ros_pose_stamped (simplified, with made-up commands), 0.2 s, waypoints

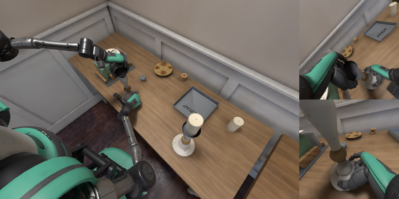R 518 52 26, 31 66 -68, 91 -40 2, 52, tips 26 3 124, 20 97 125, 6 45 63, -10 43 56, -22 42 51. L 525 63 254, -1 0 -100, -89 45 1, 39, tips 18 -10 124, 14 -85 125, 7 -44 65, -9 -41 57, -21 -41 52. Base. Camera 174 -375 794, 42 33 -84, 51 -86 -8
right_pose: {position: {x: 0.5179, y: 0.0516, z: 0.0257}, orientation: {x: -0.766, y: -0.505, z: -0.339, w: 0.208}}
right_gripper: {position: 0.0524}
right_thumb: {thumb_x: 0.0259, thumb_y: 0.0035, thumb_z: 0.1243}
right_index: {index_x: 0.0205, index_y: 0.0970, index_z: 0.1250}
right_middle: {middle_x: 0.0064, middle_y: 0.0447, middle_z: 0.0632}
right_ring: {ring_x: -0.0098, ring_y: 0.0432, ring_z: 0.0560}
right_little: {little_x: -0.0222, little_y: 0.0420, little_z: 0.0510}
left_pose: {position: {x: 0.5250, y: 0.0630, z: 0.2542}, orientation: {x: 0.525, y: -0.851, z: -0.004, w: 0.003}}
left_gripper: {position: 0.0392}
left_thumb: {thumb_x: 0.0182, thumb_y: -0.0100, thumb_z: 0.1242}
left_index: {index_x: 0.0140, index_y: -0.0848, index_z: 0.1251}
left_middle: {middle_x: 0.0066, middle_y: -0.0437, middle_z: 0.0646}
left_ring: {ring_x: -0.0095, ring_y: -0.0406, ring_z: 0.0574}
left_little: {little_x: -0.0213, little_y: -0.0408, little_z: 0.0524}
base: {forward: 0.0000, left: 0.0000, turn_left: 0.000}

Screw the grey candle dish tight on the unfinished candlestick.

right_pose: {position: {x: 0.5150, y: 0.0497, z: 0.0099}, orientation: {x: -0.773, y: -0.504, z: -0.322, w: 0.212}}
right_gripper: {position: 0.0373}
right_thumb: {thumb_x: 0.0159, thumb_y: 0.0085, thumb_z: 0.1253}
right_index: {index_x: 0.0155, index_y: 0.0850, index_z: 0.1260}
right_middle: {middle_x: 0.0064, middle_y: 0.0445, middle_z: 0.0635}
right_ring: {ring_x: -0.0098, ring_y: 0.0422, ring_z: 0.0569}
right_little: {little_x: -0.0214, little_y: 0.0415, little_z: 0.0515}
left_pose: {position: {x: 0.5273, y: 0.0637, z: 0.2526}, orientation: {x: 0.349, y: -0.937, z: -0.003, w: 0.008}}
left_gripper: {position: 0.0246}
left_thumb: {thumb_x: 0.0142, thumb_y: -0.0280, thumb_z: 0.1222}
left_index: {index_x: 0.0170, index_y: -0.0658, index_z: 0.1231}
left_middle: {middle_x: 0.0066, middle_y: -0.0446, middle_z: 0.0626}
left_ring: {ring_x: -0.0095, ring_y: -0.0408, ring_z: 0.0567}
left_little: {little_x: -0.0211, little_y: -0.0410, little_z: 0.0521}
base: {forward: 0.0000, left: 0.0007, turn_left: 0.000}
